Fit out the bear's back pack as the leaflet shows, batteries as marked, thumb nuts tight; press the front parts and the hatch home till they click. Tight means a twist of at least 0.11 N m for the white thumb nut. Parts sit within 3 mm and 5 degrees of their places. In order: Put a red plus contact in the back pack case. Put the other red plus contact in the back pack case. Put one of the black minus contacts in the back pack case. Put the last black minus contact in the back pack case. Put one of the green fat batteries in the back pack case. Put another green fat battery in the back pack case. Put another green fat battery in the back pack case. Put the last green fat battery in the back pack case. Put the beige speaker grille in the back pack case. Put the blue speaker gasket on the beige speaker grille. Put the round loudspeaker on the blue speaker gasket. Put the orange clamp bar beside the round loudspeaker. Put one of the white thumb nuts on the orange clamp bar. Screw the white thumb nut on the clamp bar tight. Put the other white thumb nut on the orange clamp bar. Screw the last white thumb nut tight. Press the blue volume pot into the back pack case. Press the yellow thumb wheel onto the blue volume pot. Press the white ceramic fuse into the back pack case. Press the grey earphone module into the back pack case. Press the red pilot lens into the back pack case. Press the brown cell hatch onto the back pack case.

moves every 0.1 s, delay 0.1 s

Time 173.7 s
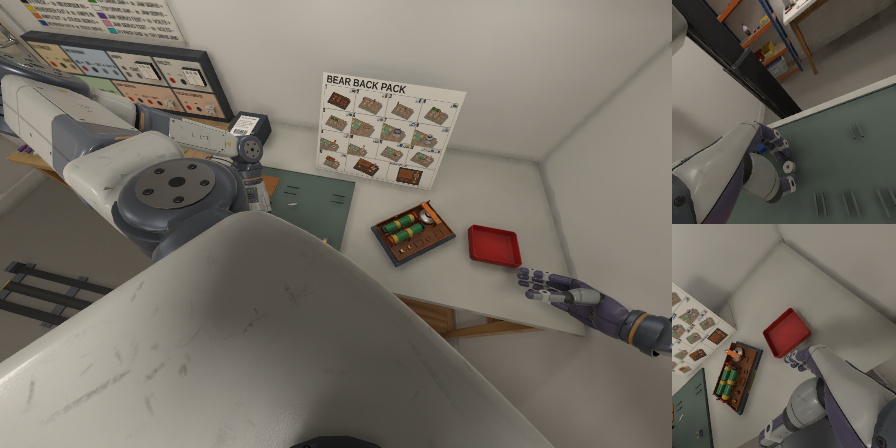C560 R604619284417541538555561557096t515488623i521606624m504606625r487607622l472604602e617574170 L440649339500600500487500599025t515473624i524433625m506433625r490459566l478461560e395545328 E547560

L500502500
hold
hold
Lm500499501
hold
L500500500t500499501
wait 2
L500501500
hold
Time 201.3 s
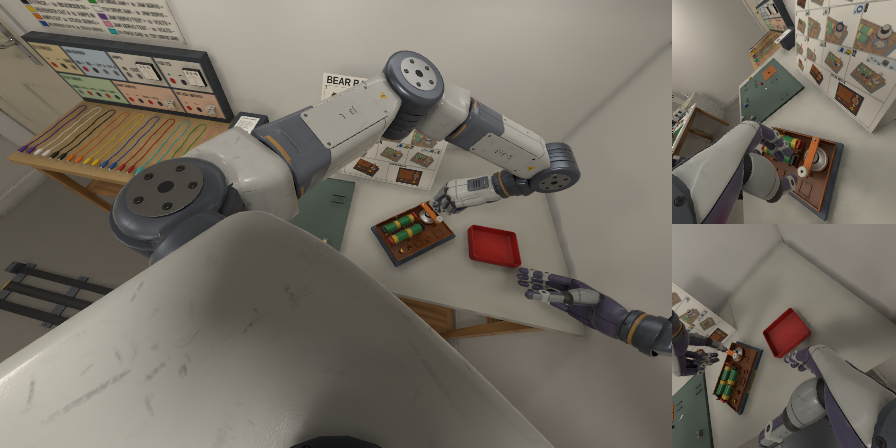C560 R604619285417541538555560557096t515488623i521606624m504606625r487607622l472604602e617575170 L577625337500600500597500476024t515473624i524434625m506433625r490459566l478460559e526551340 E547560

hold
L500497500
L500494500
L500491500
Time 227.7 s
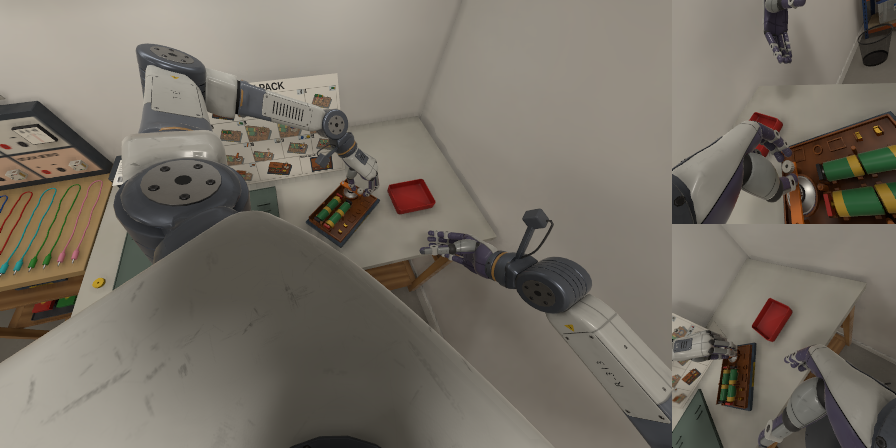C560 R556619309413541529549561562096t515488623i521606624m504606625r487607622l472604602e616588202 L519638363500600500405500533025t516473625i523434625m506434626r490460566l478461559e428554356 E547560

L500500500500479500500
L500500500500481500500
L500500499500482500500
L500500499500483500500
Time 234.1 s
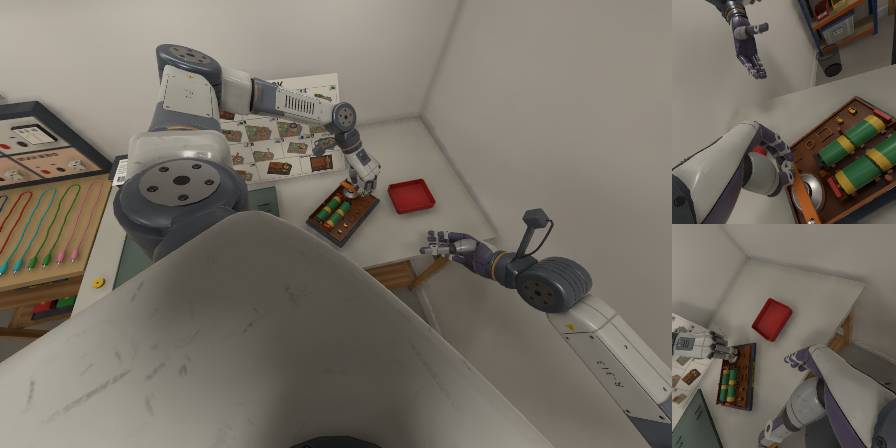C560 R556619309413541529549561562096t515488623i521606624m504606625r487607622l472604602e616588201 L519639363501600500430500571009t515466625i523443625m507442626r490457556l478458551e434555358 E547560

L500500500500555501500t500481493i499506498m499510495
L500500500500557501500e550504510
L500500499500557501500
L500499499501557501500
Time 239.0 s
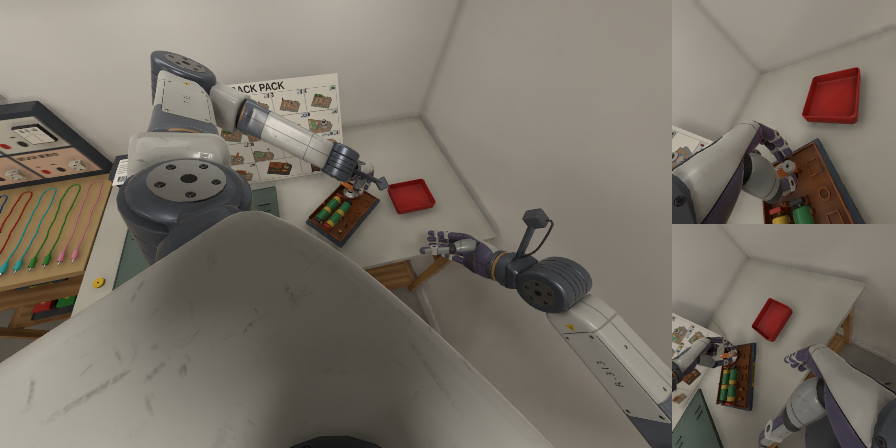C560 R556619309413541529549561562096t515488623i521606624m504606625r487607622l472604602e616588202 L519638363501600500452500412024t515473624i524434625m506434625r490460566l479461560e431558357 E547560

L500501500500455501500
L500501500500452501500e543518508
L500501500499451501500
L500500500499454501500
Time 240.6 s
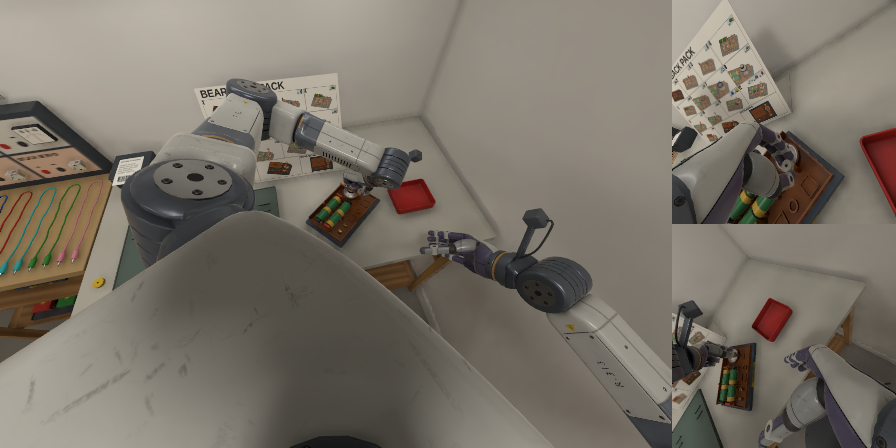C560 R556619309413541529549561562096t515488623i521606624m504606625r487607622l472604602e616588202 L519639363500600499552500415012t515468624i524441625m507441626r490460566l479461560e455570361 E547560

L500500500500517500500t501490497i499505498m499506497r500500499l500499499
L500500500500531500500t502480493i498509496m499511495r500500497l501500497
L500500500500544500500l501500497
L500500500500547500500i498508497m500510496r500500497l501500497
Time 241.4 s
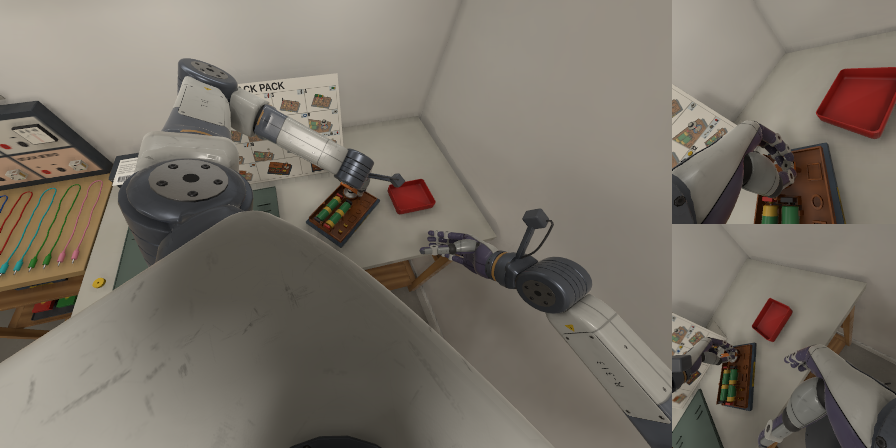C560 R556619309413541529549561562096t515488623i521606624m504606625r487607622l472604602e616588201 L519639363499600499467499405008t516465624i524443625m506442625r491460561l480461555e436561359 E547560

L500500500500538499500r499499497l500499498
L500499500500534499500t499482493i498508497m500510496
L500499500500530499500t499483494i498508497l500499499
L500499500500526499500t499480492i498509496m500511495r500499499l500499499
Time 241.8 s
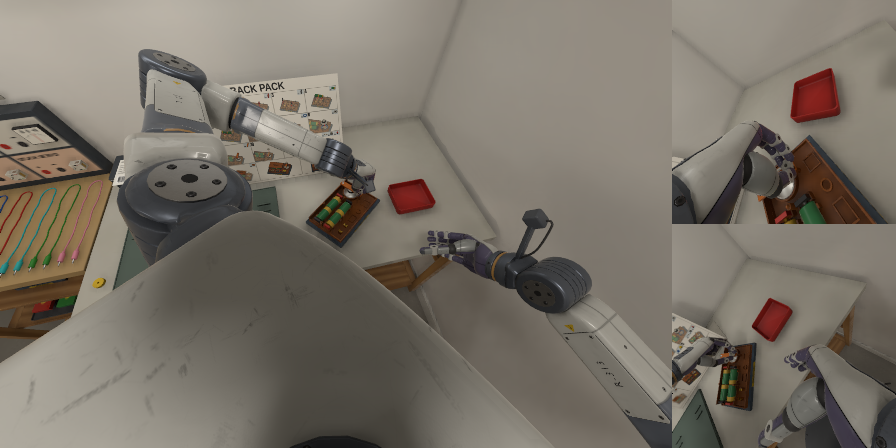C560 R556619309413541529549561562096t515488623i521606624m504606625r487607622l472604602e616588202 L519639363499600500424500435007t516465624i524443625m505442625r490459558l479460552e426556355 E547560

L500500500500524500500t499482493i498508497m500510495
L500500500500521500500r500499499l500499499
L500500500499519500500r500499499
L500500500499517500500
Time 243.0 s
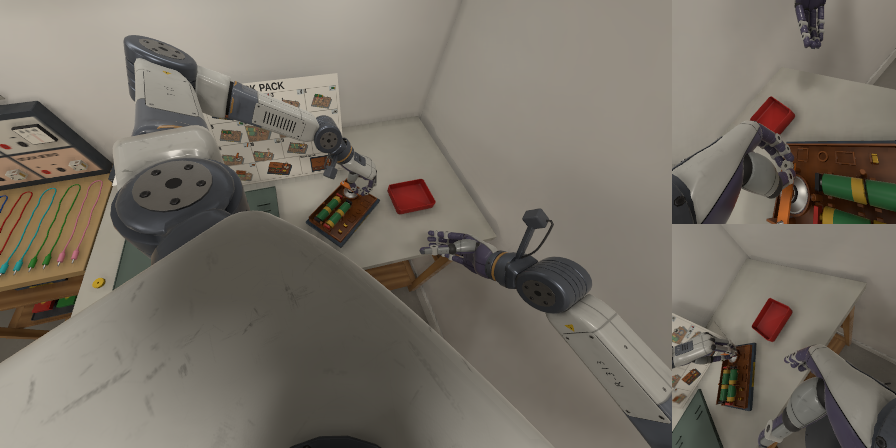C560 R556619309413541529549561562096t515488623i521606624m504606625r487607622l472604602e616588202 L519639363500600500400500508008t515465624i523444625m505442625r490457556l478458551e425551355 E547560

L500500500500507500500t499476490i498510496m500512494
L501500500500507500500t498482493i499507497m500510495
L501499500500508500500
L500500500500515500500t500479492i498508497m500511495
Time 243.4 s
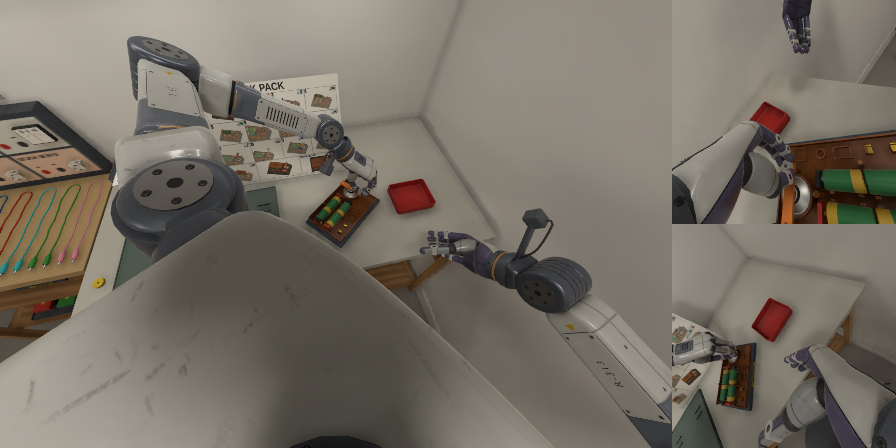C560 R556619309413541529549561562096t515488623i521606624m504606625r487607622l472604602e616588202 L519639363500600500402500519007t514466624i524444625m506442625r489457556l478458551e426552355 E547560

L500500500500522500500t500476490i498509496m500512494
L500499500500520500500t500478491i498508497
L501499500500515500500t500480492i498507497m499511495
L501499500500512500500t500477491i498508497m499512494
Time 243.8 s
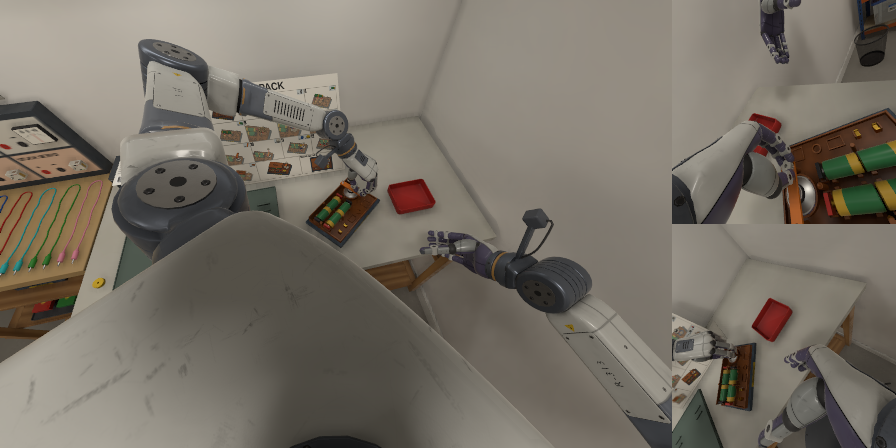C560 R556619309413541529549561562096t515488623i521606624m504606625r487607622l472604602e616588201 L519639363500600500409500542008t514466624i524445624m507442625r489457556l478458551e429553357 E547560

L500499500500511500500t500480492i499507497m499510495
L501499500500511500500t500477491i498508497m499512494
L501500499500512501500t500481493i498506498m499510495e509499504
L501500500500518501500t500480493m500511495
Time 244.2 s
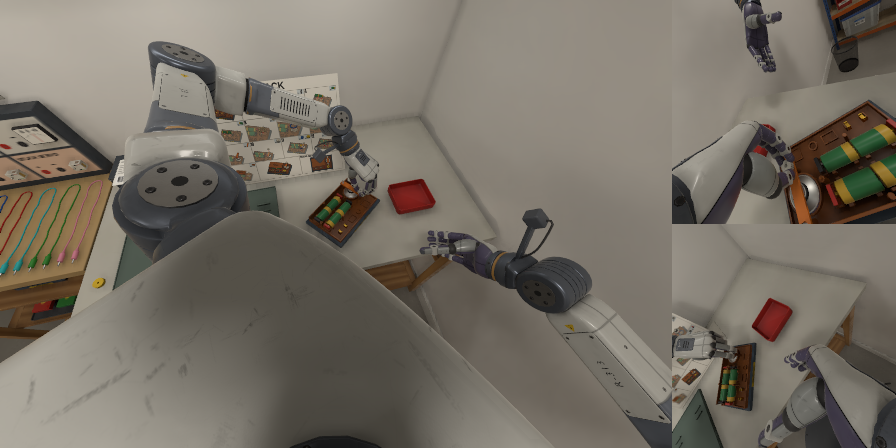C560 R556619309413541529549561562096t515488623i521606624m504606625r487607622l472604602e616588201 L519639363500600500417500556008t514466624i524444624m506442625r489457556l478458551e432554358 E547560

L501499500500525500500t500477491i498508496m500512494
L500500500500529500500t501475490i498510496m499513494
L500500500500529500500t501473489
L500500500500500500500i498510496
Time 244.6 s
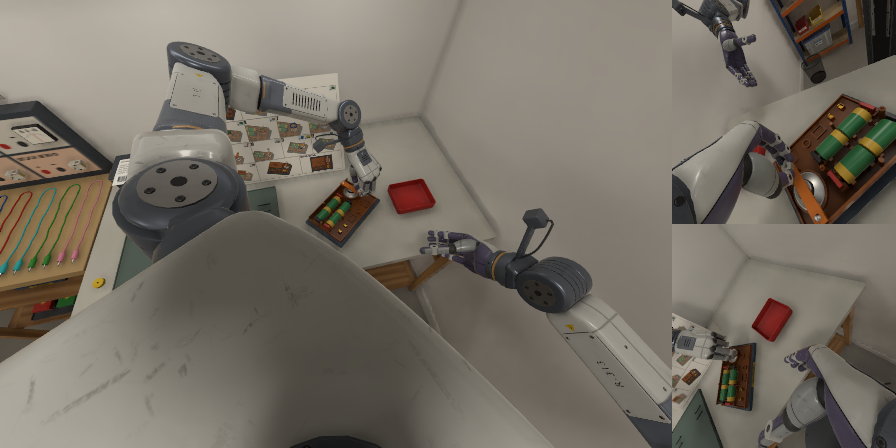C560 R556619309413541529549561562096t515488623i521606624m504606625r487607622l472604602e616588201 L519639363500600500439500579008t515466624i523444624m506442625r489457556l478458551e438556360 E547560

Li498511496
hold
R500500500 Lm500514493
hold
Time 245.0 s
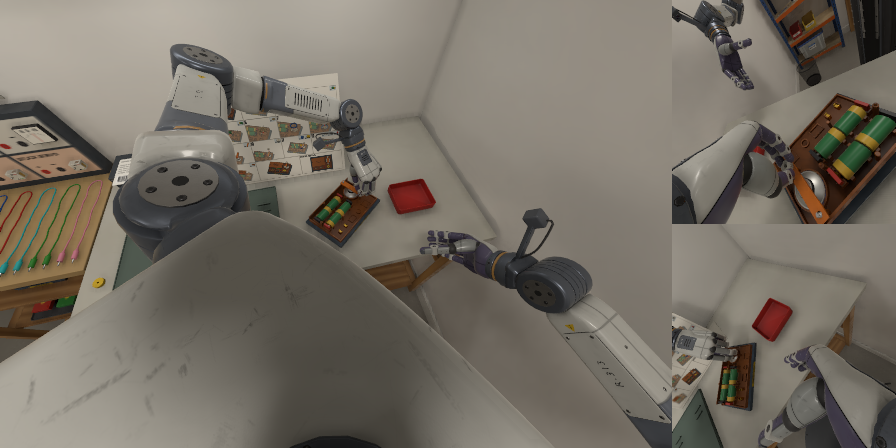C560 R556619309413541529549560562096t515488623i521606624m504606625r487607622l472604602e616588202 L519639363501600500439501579007t514465624i524445625m505442625r489457556l478458551e439556360 E547560

hold
R500500500 L501500500500507500500
L501500500500518500500t501473488
L501500500500525500500e524501507
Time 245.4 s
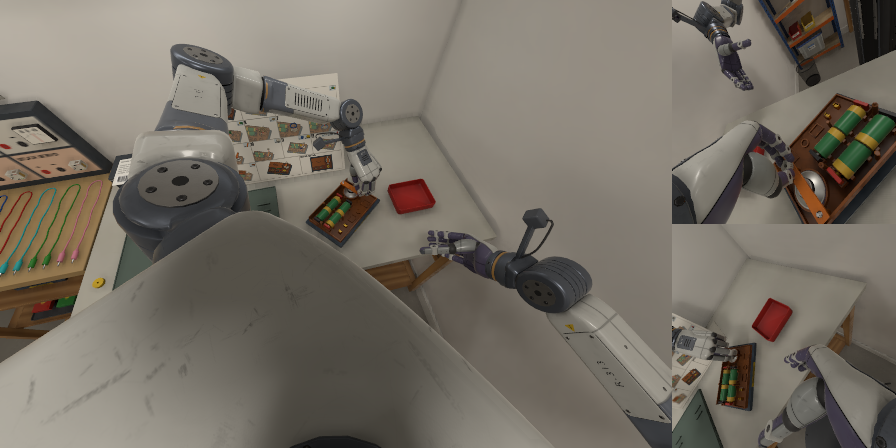C560 R556619309413541529549560562096t515488623i521606624m504606625r487607622l472604602e616588202 L519639363500600500442501581007t514465624i524444625m505442625r489457556l478458551e439556361 E547560

L501500500500528500500
L501500500500522500500
L501500499500511501500
hold
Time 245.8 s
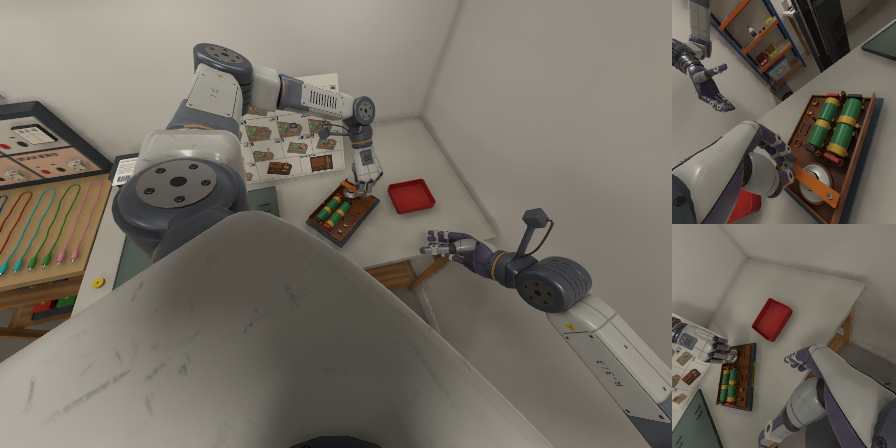C560 R555619309413541529549561562096t515488623i521606624m504606625r487607622l472604602e616588202 L519639363501600499472501596007t516465624i524444625m505443625r489457556l478458551e447557363 E547560

hold
hold
L501500499501506500500t498473488i497512495
L501500499501512500500
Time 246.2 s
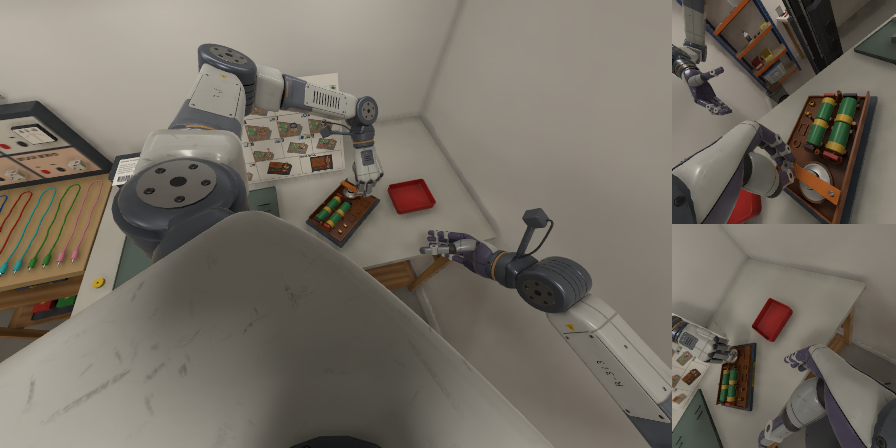C560 R556619309413541529549561562096t515488623i521606624m504606625r487607622l472604602e616588202 L519639363500600499474501597007t516465624i524444625m505443625r489457556l478458551e448557363 E547560

L501500499500520500500t497474488
L501500500500525500500
L501500500500528501500
L501500500500529501500e523499502
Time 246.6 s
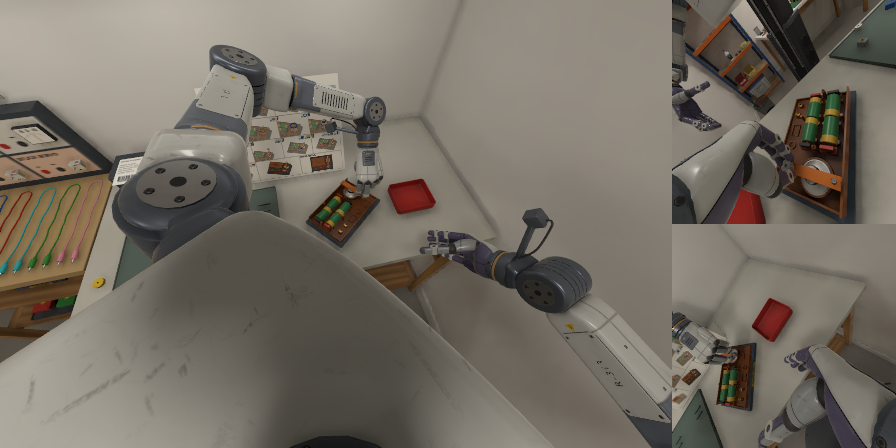C560 R556619309413541529549561562096t515488623i521606624m504606625r487607622l472604602e616588202 L519639363500600500499500600007t516465624i523443625m505443625r489457556l478458551e454558364 E547560

L501500499500529500500
L500500499500527500500t495474489
L500500500500496500500
Li498514494m501510495
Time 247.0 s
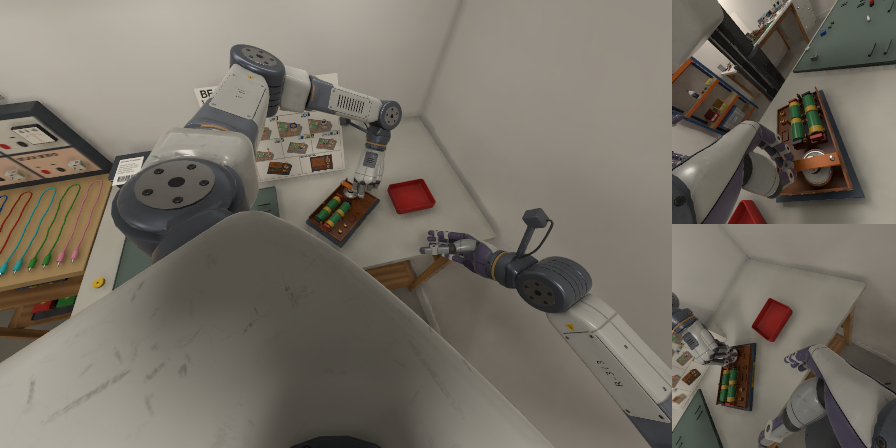C560 R555619309413541529549561562096t515488623i521606624m504606625r487607622l472604602e616588202 L519639364500600500537500593007t515465624i523442625m505445625r489457556l478458551e462558364 E547560

hold
hold
L499500501
L498500501500501501500t502474489
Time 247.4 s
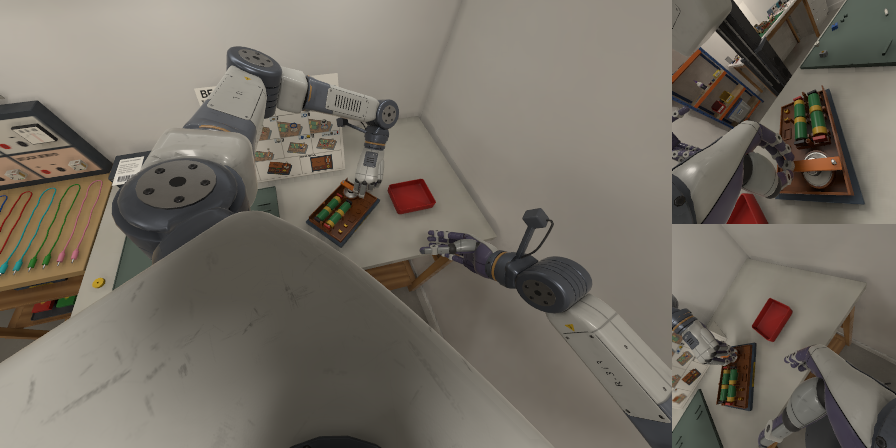C560 R556619309413541529549561562096t515488623i521606624m504606625r487607622l472604602e616588202 L520639364500600500524500597007t511465624i524443625m507444625r489457556l478458551e460559364 E547560

R499500501 L497500502500507500500t513480492m498511494
L497500504501513500500t512489496i497514495m498513494
L498501504501516500500e510496501
L498501504500516501500t512489496i497513495m499515493
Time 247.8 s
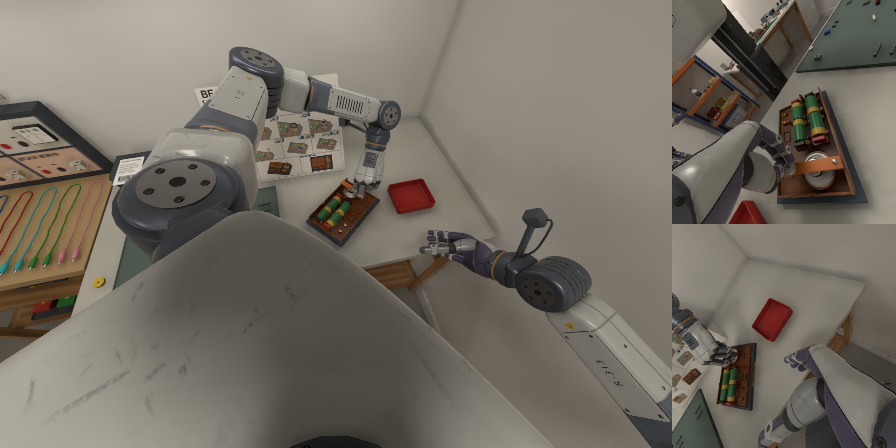C559 R555619309413541529549560563096t515488623i521606624m504606625r487607622l472604602e616588202 L519639363500600499533500594000t505449617i524446624m506444625r489457556l478458551e461559365 E547560

L498502504500511500500t512488495i496513495m499516492
L498502504t512487495
hold
Li497513494
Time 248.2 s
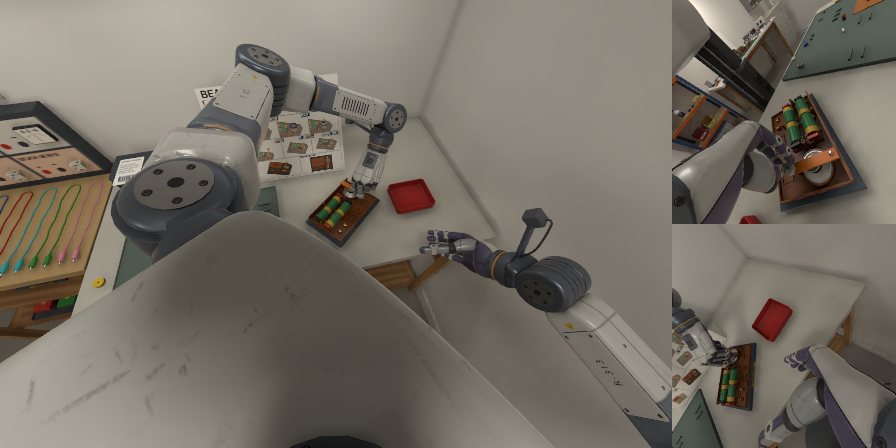C559 R555619309413541529549560563096t515488623i521606624m504606625r487607622l472604602e616588202 L519639363500600499547501588000t504449618i523447625m501445626r489457556l478458551e464558365 E547560

hold
Lt514486494
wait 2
L500499504
L500496504
L501493504
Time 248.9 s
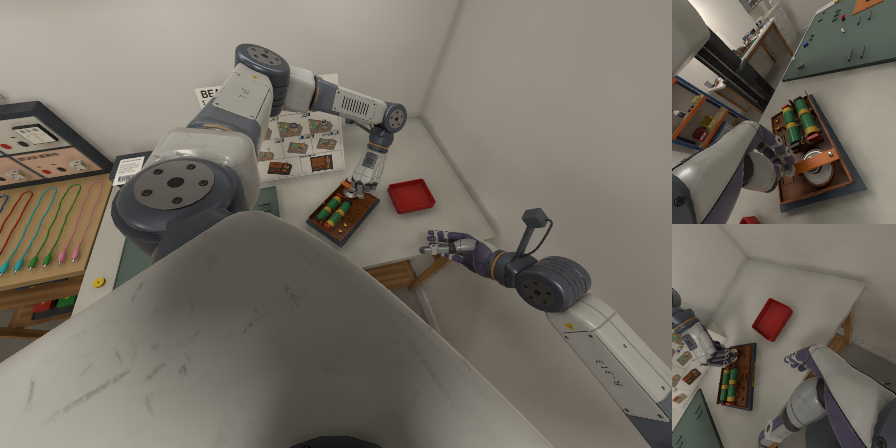C559 R555619309413541529549560562096t515488623i521606624m504606625r487607622l472604602e616588202 L518639363500600499547501588000t504449618i523448624m501444626r489457556l478458551e464558365 E547560

L501492503
L502492502
L501492501i500503499
L500495500
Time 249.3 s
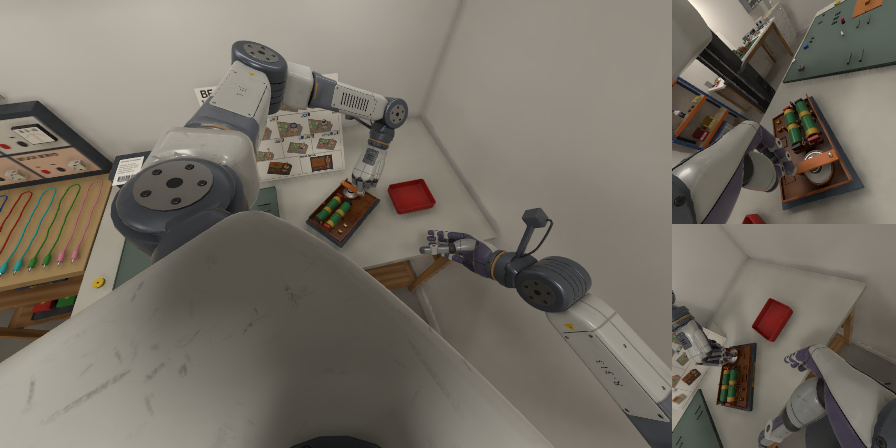C560 R555619309413541529549561562096t515488623i521606624m504606625r487607622l472604602e616588202 L519636364500600499547500588000t506449618i520459619m501445626r489457556l478458551e463557365 E547560

hold
Lm504516491
hold
Lt510491497i500498502m504514493r500499499l500499499
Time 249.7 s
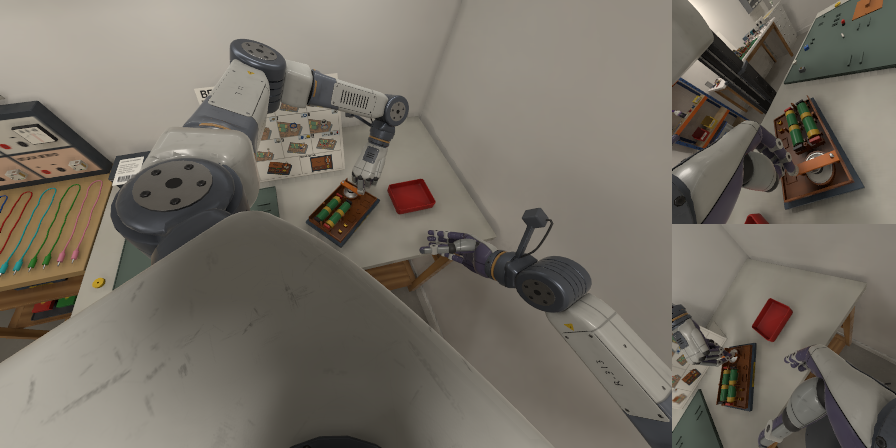C560 R555619309413541529549561562096t515488623i521606624m504606625r487607622l472604602e616588202 L519634364500600499547500588000t507449618i521459620m501444626r489457556l478458551e462556365 E547560

L501500499t508499501i501494503m503511495r500499498l500499498
L502500500t507507503i502492503m501507497r500499498l500499498
Lt506509503i502493503m499506498r500500501l500500501
R500500501 Lt505509503r500501503l501501503
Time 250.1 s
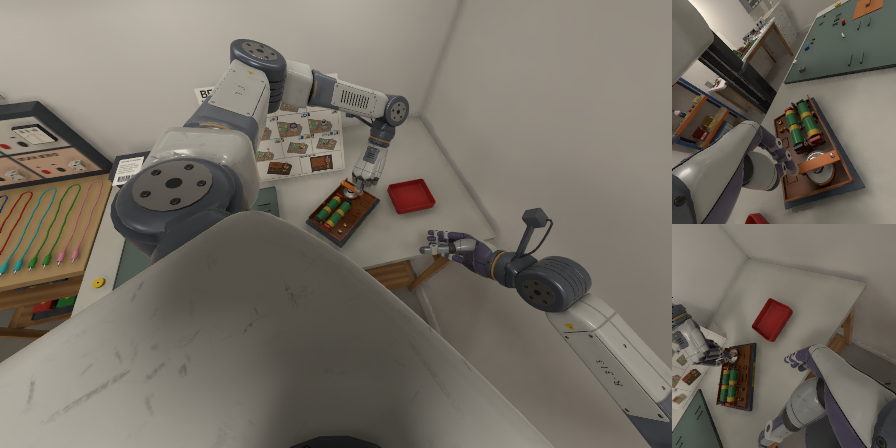C560 R555619309413541529549561562096t515488623i521606624m504606625r487607622l472604602e616588202 L519634364500600499547500588000t510450619i522456622m507444627r490456554l478457549e463556365 E547560

Lr500502504l501502504
Lr500501504l501502503
Lm500503498r500500502
Lt503505501i501496501m500500499r500500502l501500502
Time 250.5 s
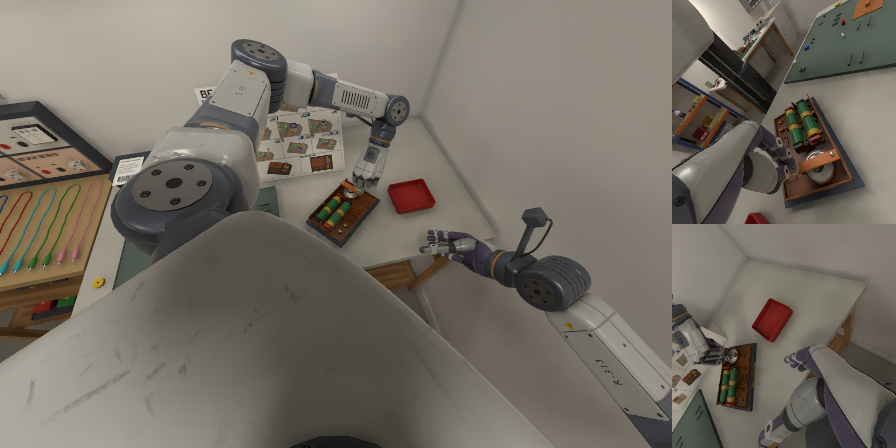C560 R555619309413541529549561562096t515488623i521606624m504606625r487607622l472604602e616588202 L519634364500600499547500588000t513456621i523451624m506447627r490458558l478459553e463556365 E547560

Lt502511501i502491501m500492500r500502503l501501502
Lt501515501i501486501m500486500r500500504l501502503
Lt500513501i500487500m500487500r500499504l501502503
Lr500500502l500500502
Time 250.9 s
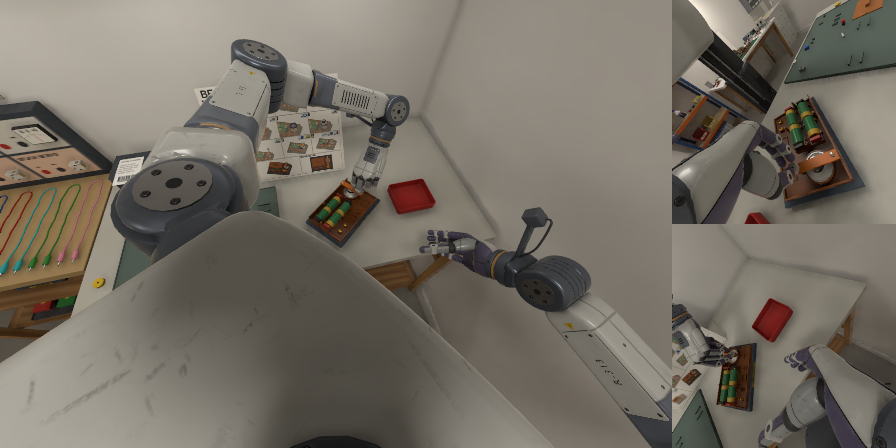C560 R555619309413541529549561562096t515488623i521606624m504606625r487607622l472604602e616588202 L519634364500600499547500588011t515467623i525441626m506440626r490459562l479461556e463556365 E547560

Lt500503501r500500502l500500502
Lr500501501
Lt500500501r500501501
Lr500501501l500499501
L500499500t500499500
hold
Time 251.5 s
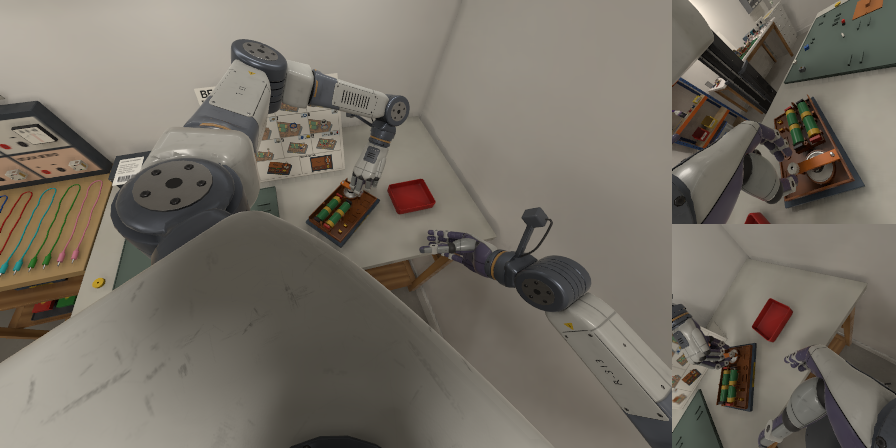C560 R555619309413541529549561562096t515488623i521606624m504606625r487607622l472604602e616588202 L519634364500600499547500588027t515474624i524433625m506432626r490459565l479461559e463556365 E547560

hold
hold
L500503499
L500507499501500501500
L500509500
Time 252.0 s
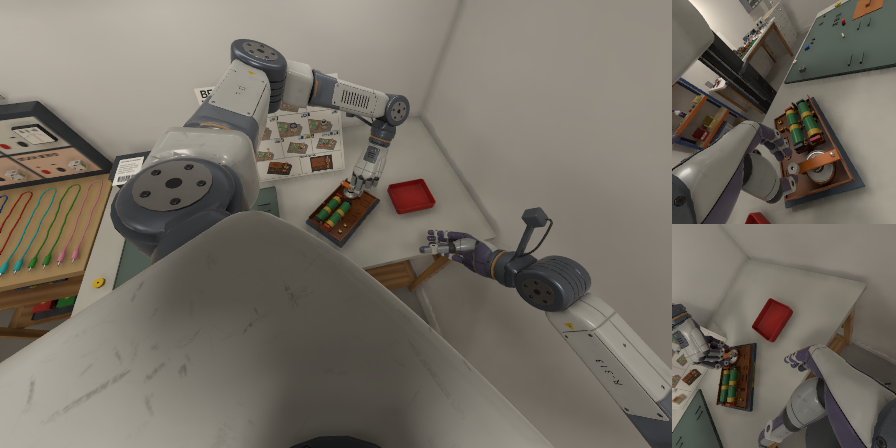C560 R555619309413541529549561562096t515488623i521606624m504606625r487607622l472604602e616588202 L519634364500600499547500588026t515474624i524433625m506432626r490460566l479461559e463556365 E547560

L500508500
L500508500
L500508499
hold
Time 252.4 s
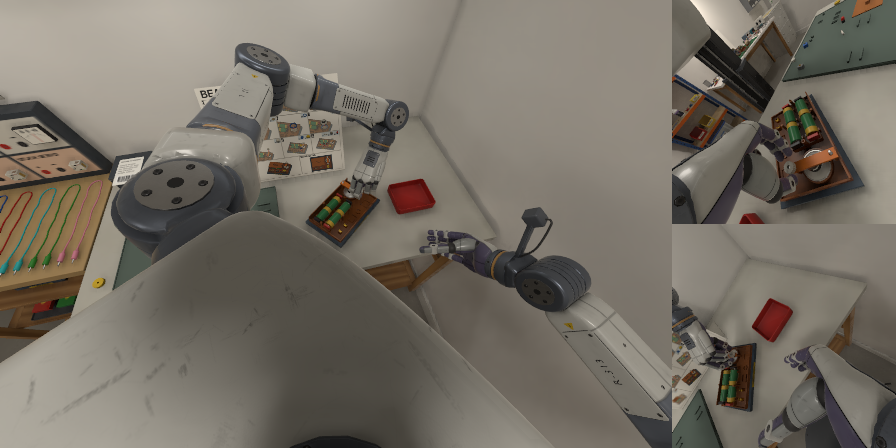C560 R555619309413541529549561562096t515488623i521606624m504606625r487607622l472604602e616588202 L519638364499600500547500588026t515474624i524433625m506432626r490460566l479461559e464558365 E547560

hold
L500500500
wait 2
L500498500500498500500t500498500i499501500m500503499
L500497499500496500500t500493498i499503499m500505498r500500498l500500499
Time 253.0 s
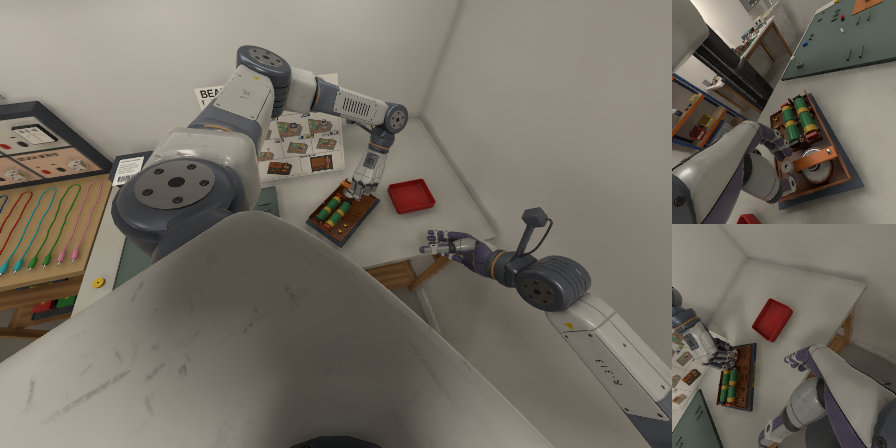C560 R555619309413541529549561562096t515488623i521606624m504606625r487607622l472604602e616588202 L519639363499600500547500588026t515474624i524433625m506432626r490460566l479461559e464559364 E547560

L500497499500493500500t500498500i500501500m500502499r500501500l501500500
L499499500500487500500t500502500i500499500m500499500r500500501
L499500500500471500500t500503501l500500501
L499501500500455499500e465497497
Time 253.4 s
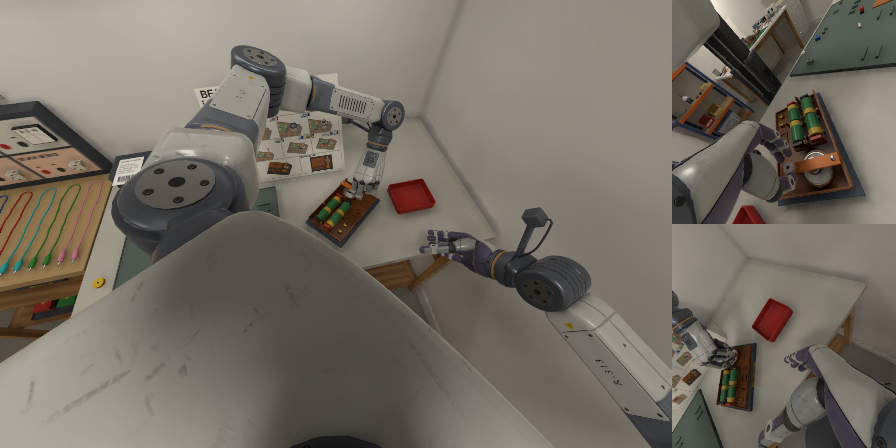C560 R555619309413541529549561562096t515488623i521606624m504606625r487607622l472604602e616588202 L519638363499600500533500594022t515472624i524434625m506435625r490460566l479461559e462558364 E547560

L499501500500446499500
L499500500500445499500
L500499499500446500500
L500499499500448500500e456490488
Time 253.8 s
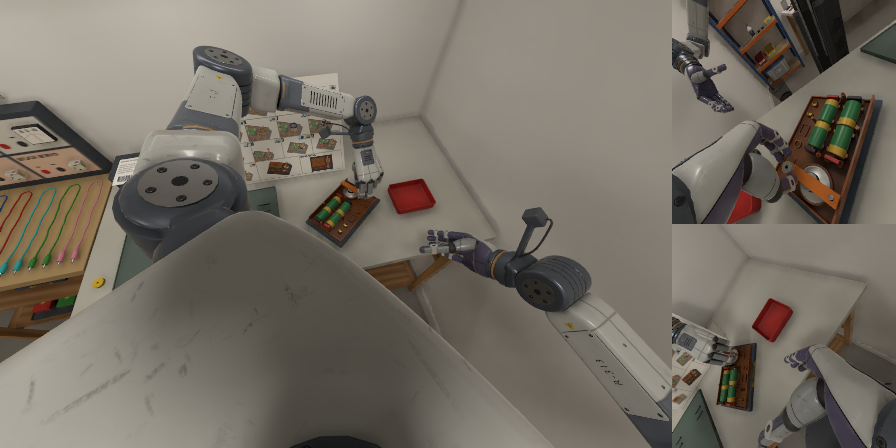C560 R555619309413541529549561562096t515488623i521606624m504606625r487607622l472604602e616588202 L519639363499600500461499592024t515473624i523434625m506434625r490460566l478461560e446558362 E547560

L501499499500454499500
L500500500501459499500
L500500499501465499500
L500500499500470499500
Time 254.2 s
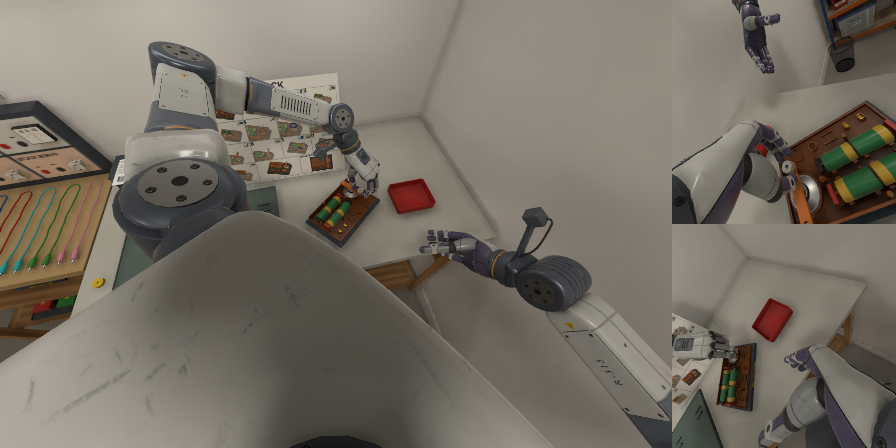C560 R555619309413541529549561562096t515488623i521606624m504606625r487607622l472604602e616588202 L519638363499600500414499550024t515473624i523434625m506434625r490460566l478461560e432554358 E547560

L501500499500475499500
L500500500500478499500
L500500500500481500500
L500500500500482500500
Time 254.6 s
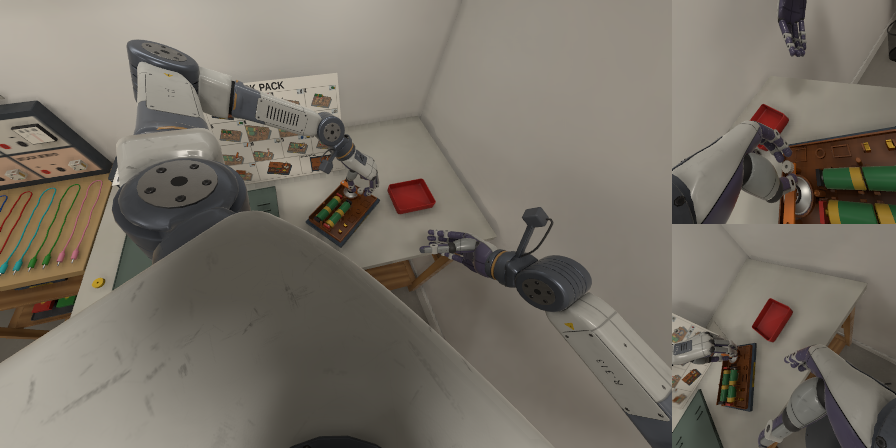C560 R555619309413541529549561562096t515488623i521606624m504606625r487607622l472604602e616588202 L519638363500600500402500518024t515473624i523434625m506434625r490460566l478461560e425553355 E547560

L500500500500483500500
L500500500500484500500
L500500500500484500500
L500500499500484500500
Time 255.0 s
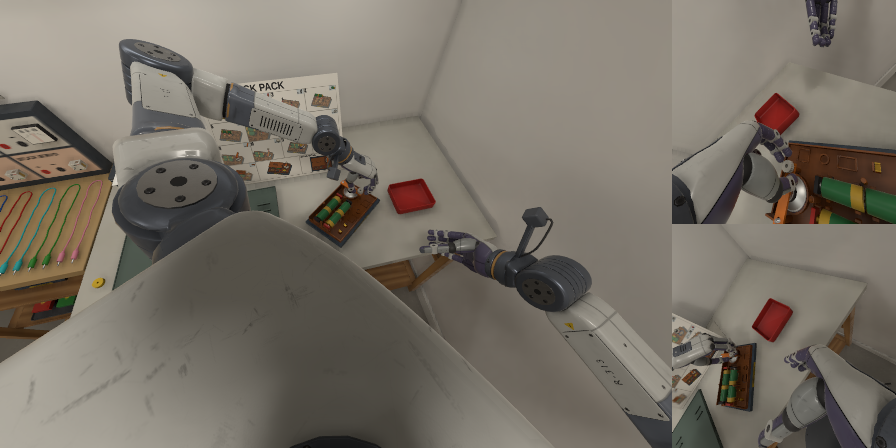C560 R555619309413541529549561562096t515488623i521606624m504606625r487607622l472604602e616588202 L519638363499600500400499494024t515473624i523434625m506434625r490460566l478461560e423552354 E547560

L500500500500483500500
L500500500500482500500
L500500500501481500500
L501500500501479500500e503501502
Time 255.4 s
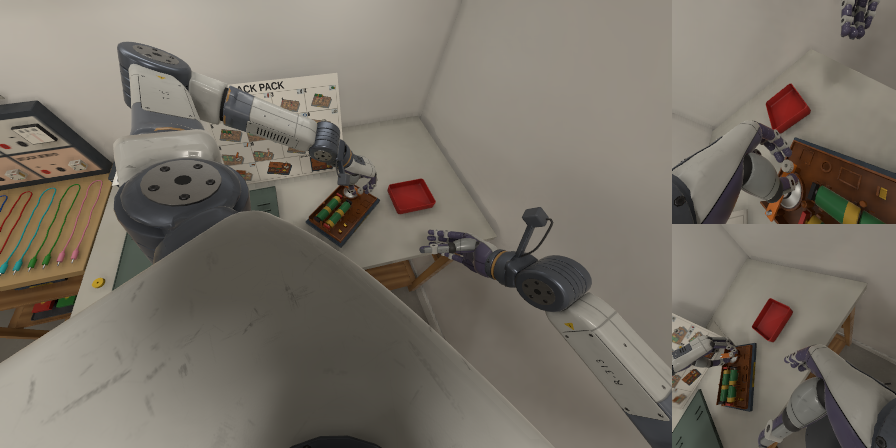C560 R555619309413541529549561562096t515488623i521606624m504606625r487607622l472604602e616588202 L519638363499600500405499470024t515473624i523434625m506434625r490460566l478461560e422553353 E547560

L501500500500476500500
L501499501500472500500
L501500500500468500500
L501500500500465500500
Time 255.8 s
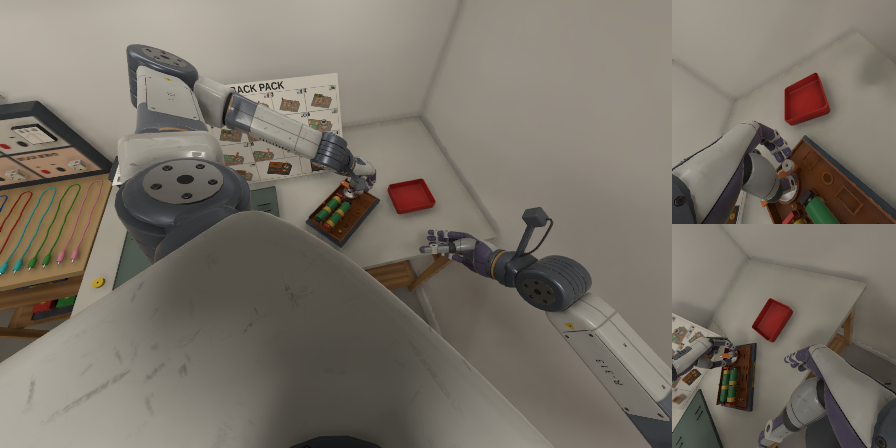C560 R555619309413541529549561562096t515488623i521606624m504606625r487607622l472604602e616588202 L519638363499600500421499438024t515473624i523434625m506434625r490460566l478461560e424554354 E547560

L501500500501464500500
L500500500501463500500
L500501500500462500500e532514510
L500501500500463500500
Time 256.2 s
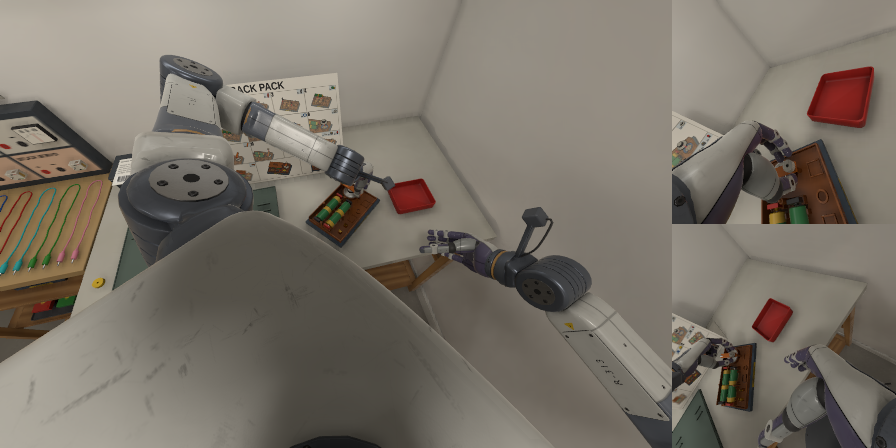C560 R555619309413541529549561562096t515488623i521606624m504606625r487607622l472604602e616588202 L519638363500600500462500407024t515473624i523434625m506434625r490460566l478461560e432559357 E547560

L501500500500476501500
hold
L499501500
hold
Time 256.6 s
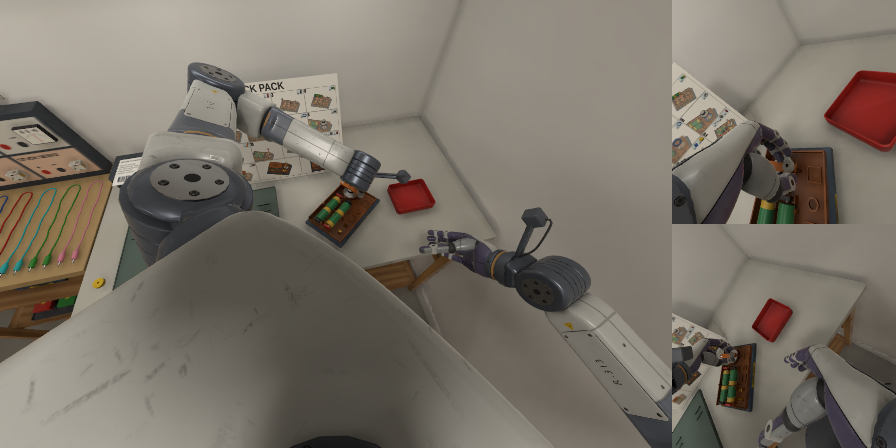C560 R555619309413541529549561562096t515488623i521606624m504606625r487607622l472604602e616588202 L519638363500600500489500401024t515473624i523434625m506434625r490460566l478461560e441563360 E547560

hold
L500500500500500500500
Lt500494500i500504500m500504500
L500502500
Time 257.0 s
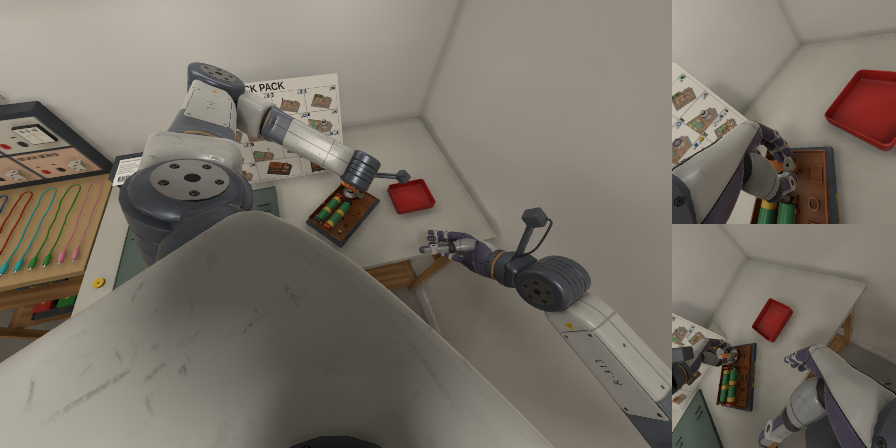C560 R555619309413541529549561562096t515488623i521606624m504606625r487607622l472604602e616588202 L519638363499600500489500401024t515473624i523434625m506434625r490460566l478461560e441563360 E547560

L500503500500501500500t500495500i500504500m500504500
Lt500496500i500504500m500504500
L500501500500501500500t500496500i500504500m500504500
L500501500500501500500t500501500i500504500m500499500
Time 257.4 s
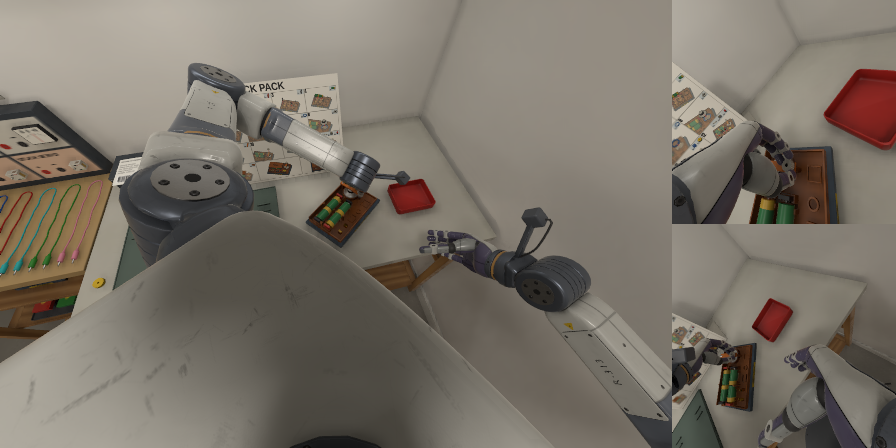C560 R555619309413541529549561562096t515488623i521606624m504606625r487607622l472604602e616588202 L519639363500600500488500401013t515467625i524439625m506439625r490460566l478461560e441563360 E547560

L500501500500503500500
L500500500500509500500t501488496i499504498m500505498r500500499l501500499
L500500500500515500500t502479493i499507497m500510497r500500497l501500497
L500500500500522500500t501486496i499505498m500507498
